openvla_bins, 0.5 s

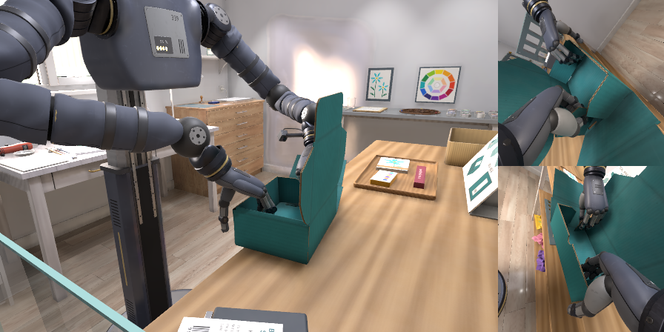R -6 119 650, 2 95 30, 95 -11 28, 57, tips 12 1 124, 21 72 126, 4 73 125, -12 79 122, -25 76 109. L 166 81 767, 28 95 10, 53 -24 81, 0, tips 18 -44 122, 21 -56 126, 4 -51 124, -12 -47 120, -28 -51 110. Base. Camera 1195, -2 -96 -29

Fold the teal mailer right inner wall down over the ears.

129 126 129 127 126 126 151 128 128 128 128 128 128 128 128 128 128 128 128 129 128 128 129 117 120 123 129 126 0 128 128 128 128 128 128 128 128 128 128 128 128 128 128 128 128 128 128
